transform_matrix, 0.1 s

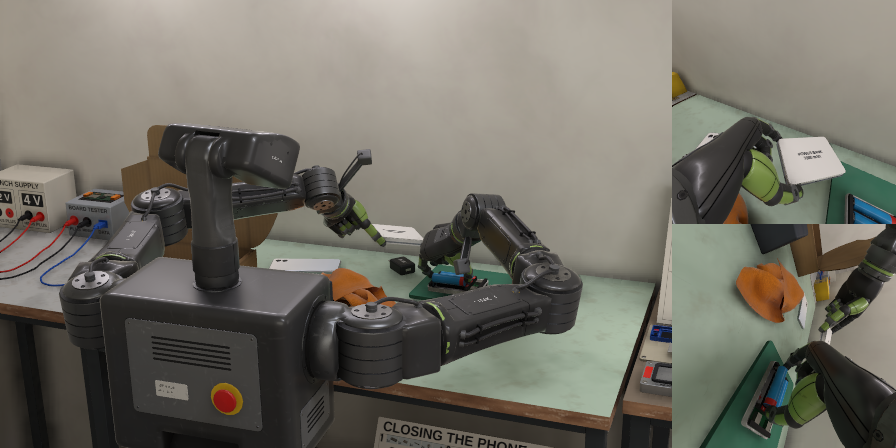R 644 -168 844, 57 -6 -82, 8 100 -2, 40, tips 15 9 125, 15 84 126, 7 45 62, -10 42 56, -22 42 51. L 681 -5 901, 39 -51 -77, -79 -62 0, 46, tips 14 -5 124, 15 -88 125, 6 -45 63, -10 -43 56, -22 -42 51. Base. Camera -1187 -653 1607, 88 34 -33, 35 -94 -3
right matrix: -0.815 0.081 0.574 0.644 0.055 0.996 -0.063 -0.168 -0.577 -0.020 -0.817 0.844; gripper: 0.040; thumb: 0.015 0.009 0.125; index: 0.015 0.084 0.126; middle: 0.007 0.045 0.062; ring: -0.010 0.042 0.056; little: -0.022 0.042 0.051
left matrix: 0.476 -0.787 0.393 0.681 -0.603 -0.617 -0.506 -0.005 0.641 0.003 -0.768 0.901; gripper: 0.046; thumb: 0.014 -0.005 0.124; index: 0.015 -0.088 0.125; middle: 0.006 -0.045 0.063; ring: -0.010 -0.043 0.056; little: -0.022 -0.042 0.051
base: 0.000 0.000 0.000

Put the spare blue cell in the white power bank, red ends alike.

right matrix: -0.815 0.082 0.574 0.644 0.055 0.996 -0.064 -0.169 -0.577 -0.021 -0.817 0.840; gripper: 0.025; thumb: 0.016 0.028 0.122; index: 0.017 0.065 0.124; middle: 0.007 0.044 0.063; ring: -0.011 0.042 0.056; little: -0.022 0.041 0.051
left matrix: 0.476 -0.787 0.394 0.681 -0.603 -0.617 -0.506 -0.005 0.641 0.003 -0.768 0.901; gripper: 0.031; thumb: 0.017 -0.033 0.121; index: 0.017 -0.062 0.123; little: -0.021 -0.042 0.051
